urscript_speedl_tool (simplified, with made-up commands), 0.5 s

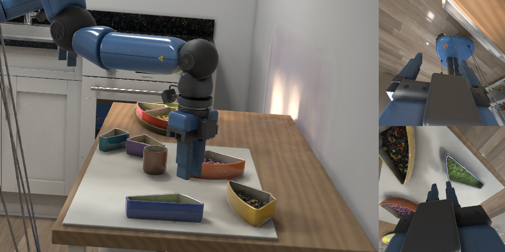R 32 416 1177, 0 100 1, -68 1 -73, 22. L -352 349 1938, 0 100 0, 43 0 -90, 94. Base. Camera 505, 2 27 96, 100 -8 0

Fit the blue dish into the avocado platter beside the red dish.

right: speedl(in_tool([0.034, 0.034, 0.021, -0.01, 0.00, -0.09]), a=5)
right: rq_move(195)
left: speedl(in_tool([0.000, 0.000, 0.000, 0.00, 0.00, 0.00]), a=5)
left: rq_move(0)
set_base([0.000, 0.000, 0.000])
